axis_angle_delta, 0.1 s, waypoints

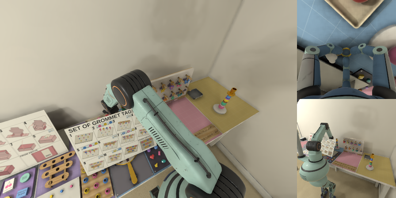R 529 198 816, 0 -1 -100, 19 -98 1, 21, tips 0 -19 132, 16 9 132, -16 9 132. Base. Head -25 47. Camera 42 177 1562, 62 -29 -73, -42 -91 0

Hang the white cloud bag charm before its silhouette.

position: 0.1 0.0 5.9; rotation: 0.04 -0.03 1.00 0.3; gripper: 0.6; thumb: 0.0 0.2 -0.1; index: -0.2 -0.2 -0.1; middle: 0.4 -0.1 -0.2
base: 0.0 0.0 0.0
head: 0.4 -0.1
